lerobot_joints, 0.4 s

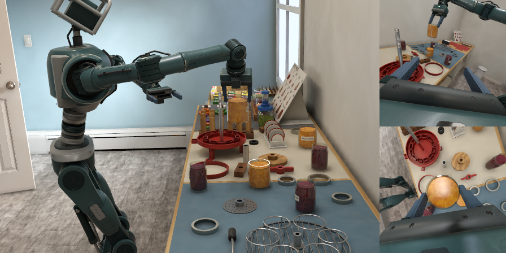R joints 106 51 -101 63 -61 82 -57, 583 -340 317, 16 39 -91, 92 -39 0, 78. L joints 70 64 -98 123 19 17 -133, 390 54 251, 25 -97 -9, -97 -25 0, 110. Torso joints 462. Base. Camera 53 -1907 699, 21 94 -28, 97 -23 -5
{"right_j1.pos": 106.2, "right_j2.pos": 51.1, "right_j3.pos": -101.2, "right_j4.pos": 62.6, "right_j5.pos": -60.7, "right_j6.pos": 82.1, "right_j7.pos": -56.7, "right_grip.pos": 71, "left_j1.pos": 70.1, "left_j2.pos": 64.5, "left_j3.pos": -98.2, "left_j4.pos": 123.3, "left_j5.pos": 18.5, "left_j6.pos": 17.1, "left_j7.pos": -133.2, "left_grip.pos": 100, "t1.pos": 461.9, "forward.pos": 0.0, "left.pos": 0.0, "turn_left.pos": 0.0}

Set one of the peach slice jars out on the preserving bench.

{"right_j1.pos": 106.3, "right_j2.pos": 51.3, "right_j3.pos": -101.1, "right_j4.pos": 62.7, "right_j5.pos": -60.6, "right_j6.pos": 82.2, "right_j7.pos": -56.8, "right_grip.pos": 62, "left_j1.pos": 70.0, "left_j2.pos": 64.4, "left_j3.pos": -98.1, "left_j4.pos": 123.4, "left_j5.pos": 18.6, "left_j6.pos": 17.0, "left_j7.pos": -133.3, "left_grip.pos": 100, "t1.pos": 462.0, "forward.pos": 18.9, "left.pos": 45.6, "turn_left.pos": 4.2}
